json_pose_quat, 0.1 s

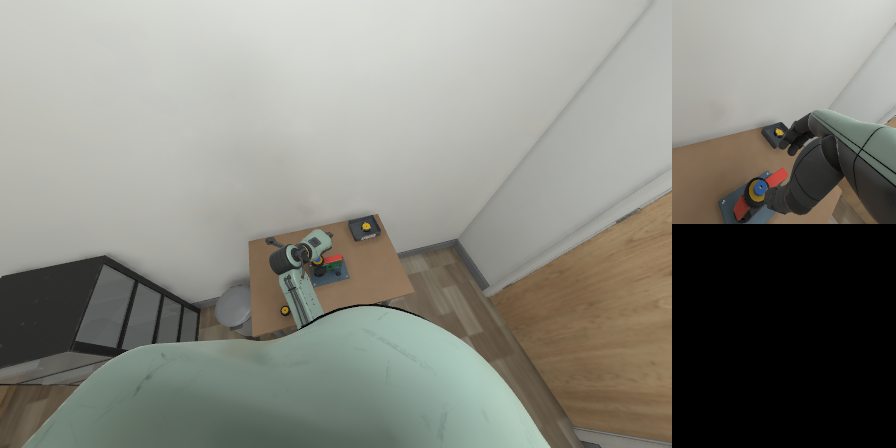R 451 292 266, 18 14 -97, 95 -29 13, 65, tips 19 14 148, 31 98 150, 8 98 150, -13 48 80. Base. Head 26 54. Camera 95 32 1024, 53 26 -81, 44 -90 0
{"arm": {"position": [0.451, 0.292, 0.266], "rotation": [0.002, -0.796, -0.595, -0.113], "gripper": 0.065, "thumb": [0.019, 0.014, 0.148], "index": [0.031, 0.098, 0.150], "middle": [0.008, 0.098, 0.150], "ring": [-0.013, 0.048, 0.080]}, "base": [0.000, 0.000, 0.000], "head": [0.452, 0.943]}

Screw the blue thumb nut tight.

{"arm": {"position": [0.445, 0.286, 0.291], "rotation": [-0.003, -0.775, -0.613, -0.155], "gripper": 0.066, "thumb": [0.020, 0.014, 0.148], "index": [0.031, 0.099, 0.150], "middle": [0.008, 0.099, 0.150], "ring": [-0.013, 0.048, 0.079]}, "head": [0.451, 0.942]}
